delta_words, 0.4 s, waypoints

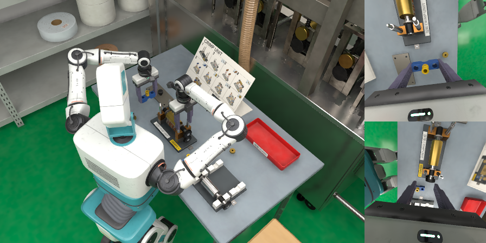R 11 1230 1006, 0 100 -1, 80 1 60, 60. L -179 1297 1244, 0 100 0, -80 0 -60, 84. Base. Camera 1422, 0 77 64, 100 0 0

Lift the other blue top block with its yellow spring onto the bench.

R left 37 down 25 away 83 tipaway 1 L left 56 down 59 away 43 tipaway 0 close 10 B500500500
